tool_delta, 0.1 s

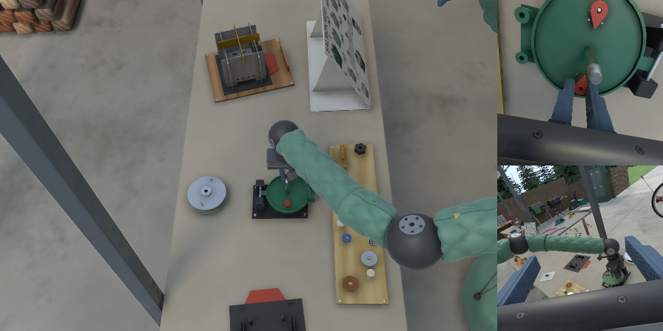R 335 923 1092, -74 7 -66, -66 12 75, 110. L -27 1401 875, 0 100 0, -100 0 5, 16. Camera 1484, -9 83 55, 99 10 0

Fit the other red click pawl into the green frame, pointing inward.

R500500500 L499500501500500498496
